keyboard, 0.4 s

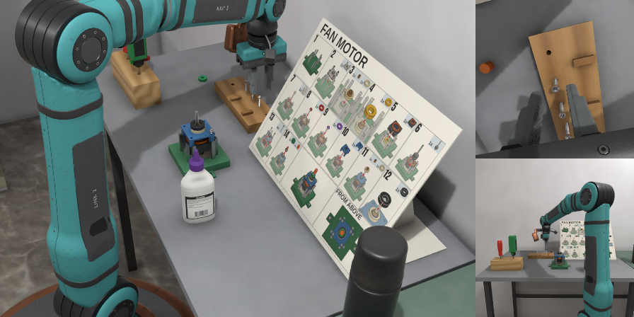R 58 808 1292, 0 100 0, -91 0 -40, 28. Camera 889, 0 62 78, 100 0 0

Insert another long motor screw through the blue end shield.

> a1 f4
